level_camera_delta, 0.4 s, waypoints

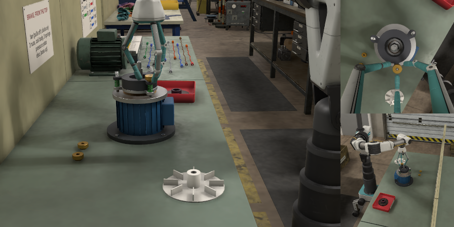R -57 285 1141, 0 100 0, 99 0 -11, 43, tips 0 -28 199, 24 14 200, -24 14 199. Base. Camera 466, 0 32 95, 100 1 0

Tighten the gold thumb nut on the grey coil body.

R500500500499375501501t500500500i500500500m500500500 B500500500
